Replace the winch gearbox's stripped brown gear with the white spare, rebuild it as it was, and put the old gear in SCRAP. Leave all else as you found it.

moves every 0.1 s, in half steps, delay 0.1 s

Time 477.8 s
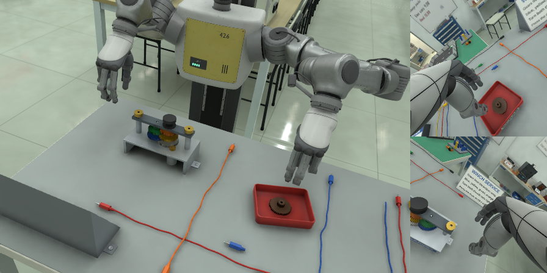C537 R454621449500600500463500407054t513516634i526585635m506586636r489543571e403546537 L564629393500600500537500593044t514480634i526419636m507420635r489456571e642603469

hold
hold
hold
hold
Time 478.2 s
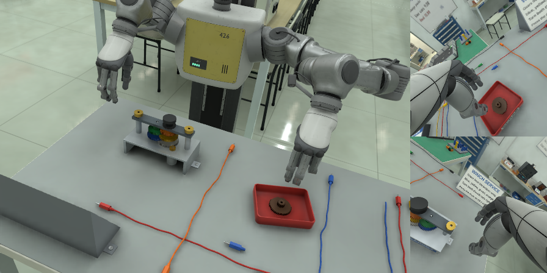C537 R454621449500600500463500407054t513516634i526585635m506586636r489543571e403546537 L564629393500600500537500593044t514480634i526419636m507420635r489456571e642603469

done
